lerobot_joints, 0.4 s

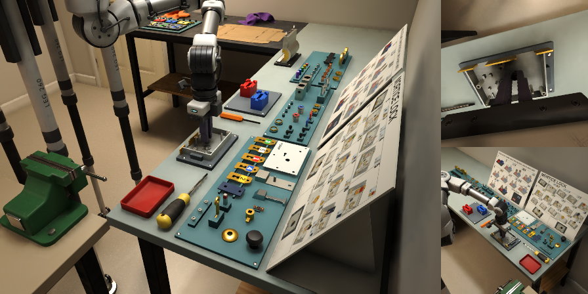R joints -61 100 103 133 91 74 110, 587 -20 29, 0 0 -100, 3 100 0, 12. Torso joints 625. Camera 967 -725 529, -36 75 -56, 91 42 -2
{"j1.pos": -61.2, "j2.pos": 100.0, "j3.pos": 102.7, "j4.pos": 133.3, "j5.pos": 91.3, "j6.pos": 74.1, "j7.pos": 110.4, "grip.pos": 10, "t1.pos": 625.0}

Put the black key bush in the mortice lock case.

{"j1.pos": -60.9, "j2.pos": 99.9, "j3.pos": 102.6, "j4.pos": 132.2, "j5.pos": 90.0, "j6.pos": 74.5, "j7.pos": 111.4, "grip.pos": 0, "t1.pos": 625.0}
